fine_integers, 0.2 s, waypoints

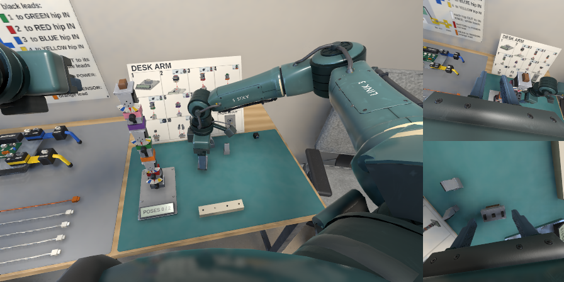R 486 -232 60, 1 -1 -100, -85 53 -1, 76. L 491 29 391, 78 -27 -57, -33 -94 -1, 30. Base. Head -30 45. Camera 100 -41 561, 61 -35 -71, -50 -87 0
48620,-23246,6018,-15222,27394,-192,7560,49051,2896,39075,26168,-4518,13727,2957,0,0,0,-5225,7862

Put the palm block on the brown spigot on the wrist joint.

48846,-23065,2815,-15196,27402,-195,7560,49060,2896,39077,26315,-4491,13607,2956,11,25,4,-5201,7860
